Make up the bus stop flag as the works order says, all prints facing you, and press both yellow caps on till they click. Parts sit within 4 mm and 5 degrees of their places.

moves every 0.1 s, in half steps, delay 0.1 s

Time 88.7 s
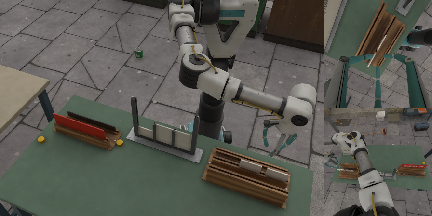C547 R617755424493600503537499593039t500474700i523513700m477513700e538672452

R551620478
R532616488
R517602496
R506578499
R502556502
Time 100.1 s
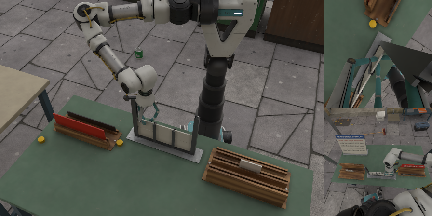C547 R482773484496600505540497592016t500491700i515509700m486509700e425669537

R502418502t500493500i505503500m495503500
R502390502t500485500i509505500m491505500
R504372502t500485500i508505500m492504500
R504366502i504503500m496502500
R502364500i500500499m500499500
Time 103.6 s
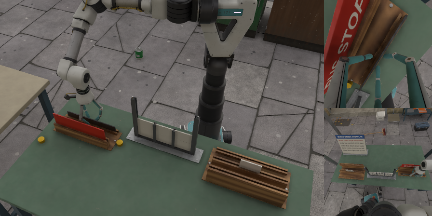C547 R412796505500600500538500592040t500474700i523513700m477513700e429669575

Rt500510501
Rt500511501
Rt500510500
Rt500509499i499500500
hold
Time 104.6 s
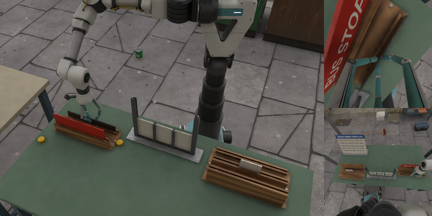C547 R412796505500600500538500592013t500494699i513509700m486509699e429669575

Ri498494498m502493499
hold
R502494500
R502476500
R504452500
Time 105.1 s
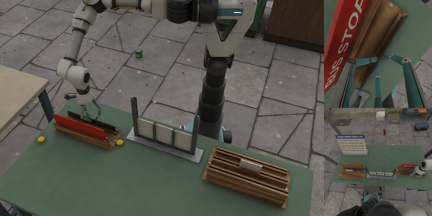C547 R411795505500600500538500592012t500493699i513508699m486508699e429669575

R512426498
R521408493e512492536
R539396481e510494530
R556392471e505496521
R571392463e501492506
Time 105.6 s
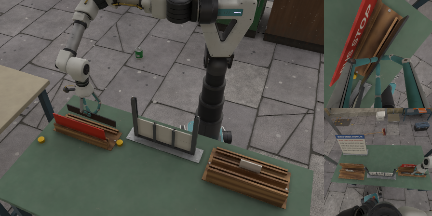C547 R415779503500600500538500592012t500493699i513508699m486508699e432667583

R579398462502500498500e497494496
R584402460
R588404461
R590406461
R592406461502500500500e488502464
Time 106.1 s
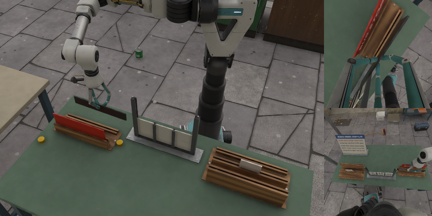C547 R435755494500600500538499592012t500493699i513508699m486508699e431665581

R591408463
R593408463502500498500
R593408465
R597410468502498498500
R599412468
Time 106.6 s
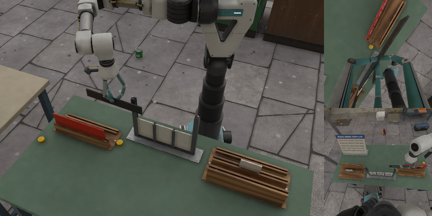C547 R452738487501600501538499592012t500493699i513508699m486508699e428665569

R602416471
R604420471502500498500
R608426473
R614436474
R620450475502500500500
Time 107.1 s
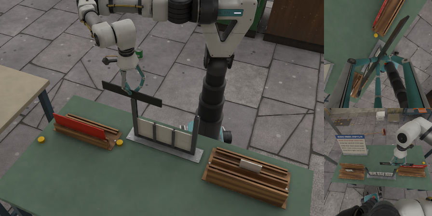C547 R474721480501600502538497593012t500493699i513508699m486508699e425663547

R626474478
R626500479502500498500
R611532484
R588552489
R555556495e509502463
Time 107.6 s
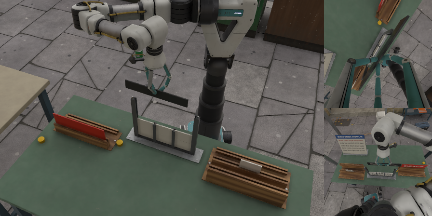C547 R502721475501600504538496593012t500493699i513508699m486508699e429663520

R527546497e501500490
R508528501e497498510
R503512504500500500500e494502513
hold
hold
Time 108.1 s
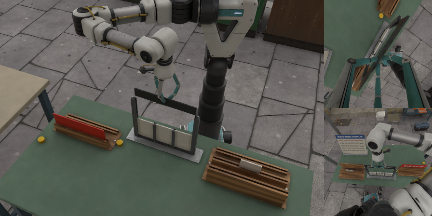C547 R505728474501600504538496593012t500493699i513508699m486508699e429663518

hold
R501506504496498498500
R501514506494496497500
R501522506
R503524504
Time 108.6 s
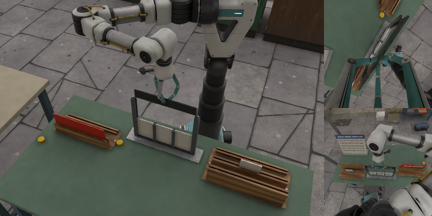C547 R505730475502600502536498593012t500493699i513508699m486508699e429664520

R504532502498500500500
R504546500
R502570502
R502592502
R502606502
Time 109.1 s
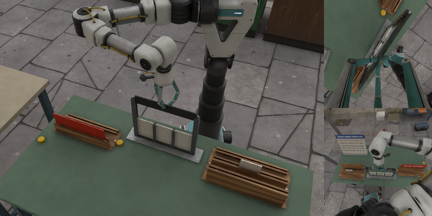C547 R505745475502600501536498593012t500493699i513508699m486508699e429667521

R504606502
R503588504
R502566502
R502544502e500502502
R502532502e500498502
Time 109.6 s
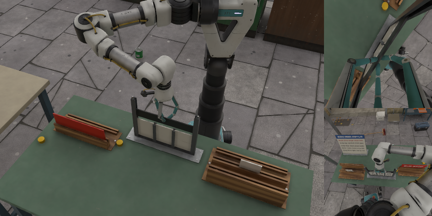C547 R505761475502600501536498593012t500493699i513508699m486508699e429672519

Re499502506
R502506502
hold
R502498502
hold
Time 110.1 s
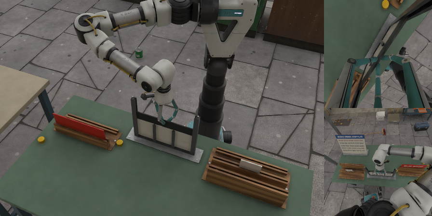C547 R505764475503600501536498593012t500493699i513508699m486508699e429672519

Rt500500501i500500501m500500501
Rt500500501i500500501m500500501
R504494502t500500499i501500500m499500500
Rt500500499i501500499m499500499
R502490502t500499499i502501499m498501499
R500470502t500498500i503501500m497501500
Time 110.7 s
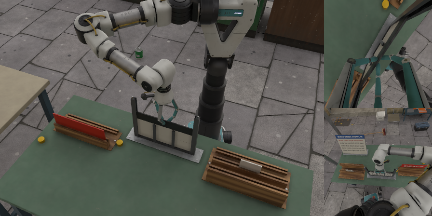C547 R505763475503600501536498593016t500491700i514509699m485509699e429672519

R496446501t500493500i505502500m495502500
R482416498t500485500i510505500m491505500
R464396497t500485500m492505500
R436392494i505503500m496503500
R412404493i500500501m501500500
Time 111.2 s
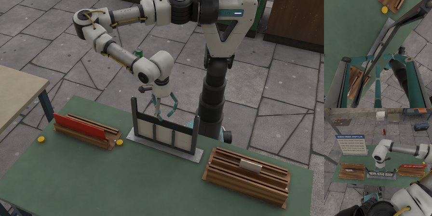C547 R499746474503600501536498593042t500474700i525515699m476514699e427667527

R392430492i498498500
R378452495500502502500m501499500
R370474496i499499500
R367488499
R367500501e502500581
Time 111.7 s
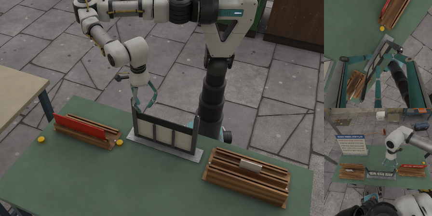C547 R472736472502600501537498593040t500474700i523513699m477513699e425664548

R366510505e503502571
R368520510e504504563
R369526514500500504500e507498557
R373534518e506498551
R372540522e506498545
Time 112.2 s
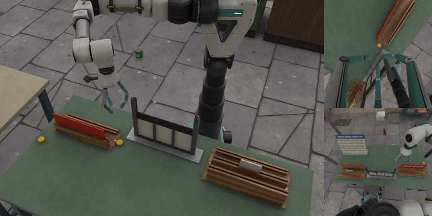C547 R443741474502600501537498593040t500474700i523513699m477513699e426664561

R376546527e505502537
R381552531
R387560536498502502500
R395570537
R405586536
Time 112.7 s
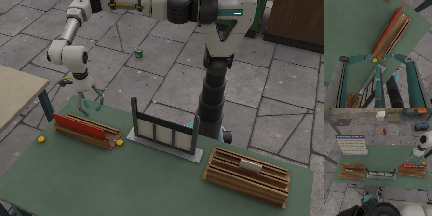C547 R417753480502600501538499593040t500474700i523513700m477513699e427664567

R418594530500500504500
R439596519e495510479
R461586509
R481570504
R496550503
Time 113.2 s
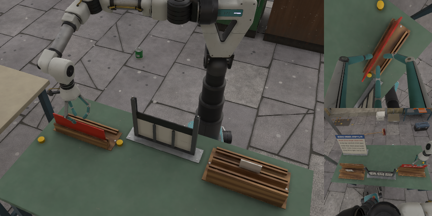C547 R404772484501600501538499593040t500474700i523513700m477513699e426665563

R502528502
R504512502
hold
hold
hold
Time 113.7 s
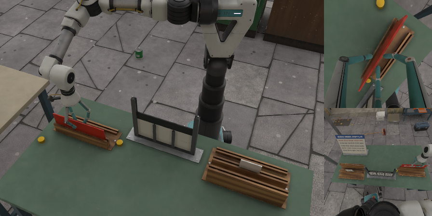C547 R403778484500600500538500593040t500474700i523513700m477513699e426665562

Rt500512500i491495500m509494500
Rt500510501
Rt500510501
Rt500511500m503499500
hold
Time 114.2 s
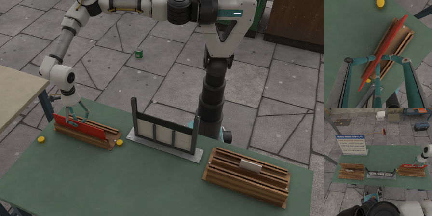C547 R403778484500600500538500593017t500487700i514508699m486508699e426665562

hold
Rt500504499i499499500
Rt500505498i499498500m501498500
Rt500506497i498497500m501497500
Rt500507497i498496500m502496500
Ri497495499m502495499
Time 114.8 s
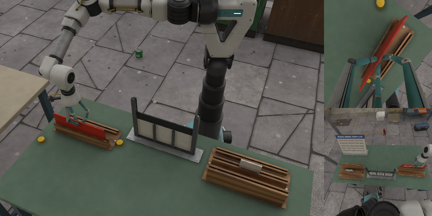C547 R403778484500600500538500593013t500493699i513509700m486509700e426665562

Ri497494498m502494498
hold
R502492500
R504474500
R504450500
